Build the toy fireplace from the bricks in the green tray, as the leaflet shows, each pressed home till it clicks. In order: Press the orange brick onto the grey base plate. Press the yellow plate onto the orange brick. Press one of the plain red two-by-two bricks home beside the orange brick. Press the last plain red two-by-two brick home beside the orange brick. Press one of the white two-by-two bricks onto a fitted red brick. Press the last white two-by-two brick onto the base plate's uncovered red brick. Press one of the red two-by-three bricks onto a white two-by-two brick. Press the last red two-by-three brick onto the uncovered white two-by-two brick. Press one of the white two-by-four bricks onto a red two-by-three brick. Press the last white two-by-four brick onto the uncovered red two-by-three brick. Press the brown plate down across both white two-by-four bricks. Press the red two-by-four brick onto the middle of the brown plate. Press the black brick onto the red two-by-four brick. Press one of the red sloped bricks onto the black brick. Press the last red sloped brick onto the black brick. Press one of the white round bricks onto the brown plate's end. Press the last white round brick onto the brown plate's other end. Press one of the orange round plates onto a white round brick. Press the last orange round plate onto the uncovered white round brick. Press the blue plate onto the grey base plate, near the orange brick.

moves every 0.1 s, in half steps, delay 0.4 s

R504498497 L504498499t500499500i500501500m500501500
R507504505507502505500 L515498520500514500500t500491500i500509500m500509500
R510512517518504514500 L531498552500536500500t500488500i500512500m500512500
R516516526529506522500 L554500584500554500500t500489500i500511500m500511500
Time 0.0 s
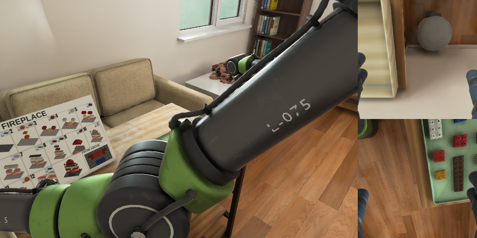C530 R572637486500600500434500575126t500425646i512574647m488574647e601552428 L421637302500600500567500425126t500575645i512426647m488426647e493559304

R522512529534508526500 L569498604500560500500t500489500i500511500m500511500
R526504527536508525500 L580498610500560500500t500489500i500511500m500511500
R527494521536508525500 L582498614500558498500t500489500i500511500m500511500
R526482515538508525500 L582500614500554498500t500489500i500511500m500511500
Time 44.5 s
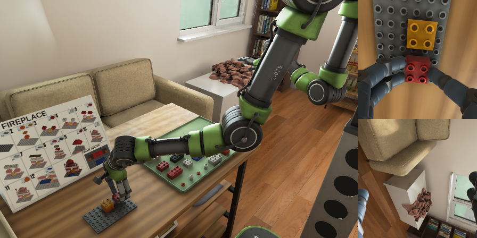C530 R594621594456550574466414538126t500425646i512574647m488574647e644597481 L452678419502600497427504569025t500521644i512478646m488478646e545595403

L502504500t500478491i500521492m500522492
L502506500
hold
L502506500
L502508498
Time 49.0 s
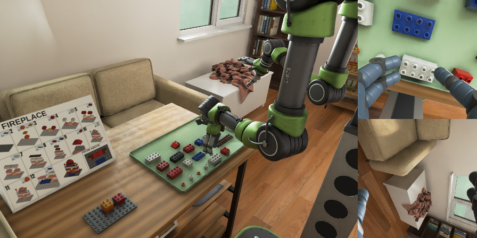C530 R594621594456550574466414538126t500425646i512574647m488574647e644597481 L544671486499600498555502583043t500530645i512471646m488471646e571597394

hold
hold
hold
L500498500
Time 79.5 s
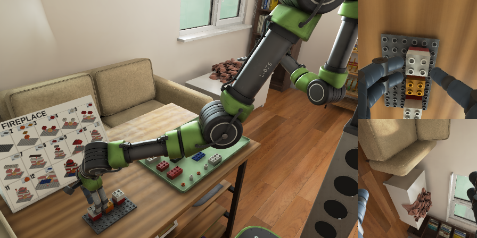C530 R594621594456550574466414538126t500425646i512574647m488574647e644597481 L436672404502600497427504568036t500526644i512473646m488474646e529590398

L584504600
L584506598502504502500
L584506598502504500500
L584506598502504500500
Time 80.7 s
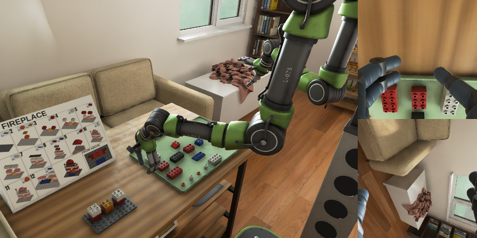C530 R594621594456550574466414538126t500425646i512574647m488574647e644597481 L476669451500600498432501573043t500530646i512471647m488471647e563597403

L526520529
L512510513
L504502501
hold
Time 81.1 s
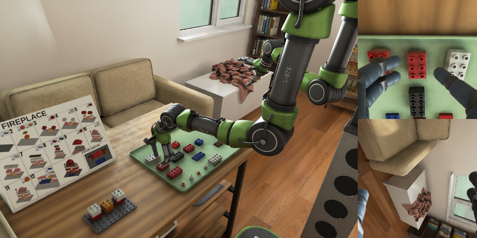C530 R594621594456550574466414538126t500425646i512574647m488574647e644597481 L488672467500600499434501575043t500530646i512471647m488471647e566597402

hold
L500498498500500502500
L500502498
L502522498
L502544498t500496500i500505500m500505500
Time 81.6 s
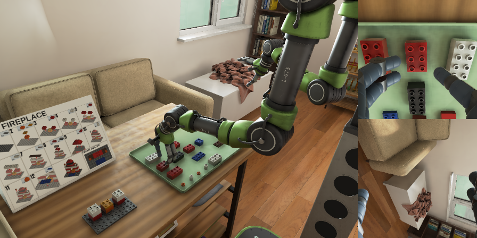C530 R594621594456550574466414538126t500425646i512574647m488574647e644597481 L490674469500600499433501575043t500530646i512471647m488471647e566597402

L502544498t500492500i500508500m500508500
L502532500t500493498i500506498m500506498
L502516500t500497500i500503500m500503500
Lt500498500i500502500m500502500
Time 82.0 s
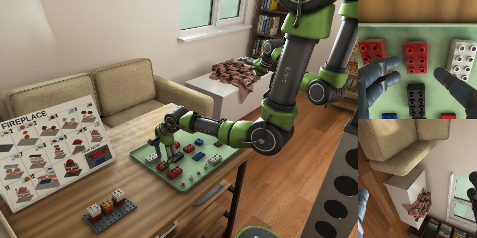C530 R594621594456550574467414538126t500425646i512574647m488574647e644597481 L490676469500600499433500575042t500530646i512471647m488471647e566597402

L502502498t500488497i500510498m500509498
L502498498t500478491i500518494m500517494
L500490498t500475488i500521492m500520492
L500478498t500477490
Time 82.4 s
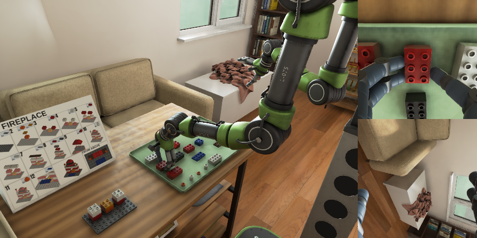C530 R594621594456550574466414538126t500425646i512574647m488574647e644597481 L490681469500600499434500575030t500524645i512476646m488477646e564597403

L500462498t500477490i500522492m500521492
L502450498
L502460498
hold
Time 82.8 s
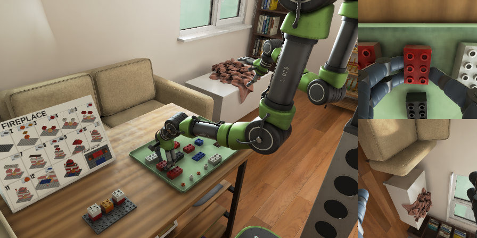C530 R594621594456550574466414538126t500425646i512574647m488574647e644597481 L490681469500600499434500575025t500521644i512477646m488479646e565597403

hold
L500498500
L500498500
hold
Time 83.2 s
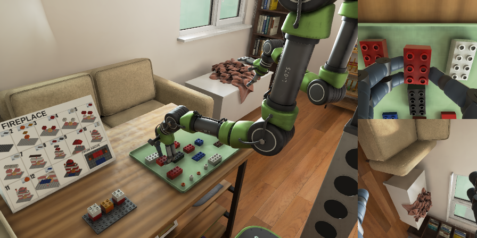C530 R594621594456550574467414538126t500425646i512574647m488574647e644597481 L490674469499600500434500575025t500521644i512478646m488479646e566597402

L492496485
L473492463
L453486438
L437482420498498498500
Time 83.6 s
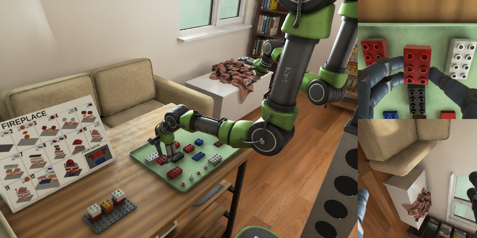C530 R594621594456550574466414538126t500425646i512574647m488574647e644597481 L490674469500600499434500575025t500521644i512478646m488479646e566597402

L429480409
L427480405498498498500
L426480403496498501500
L426478403496496501500
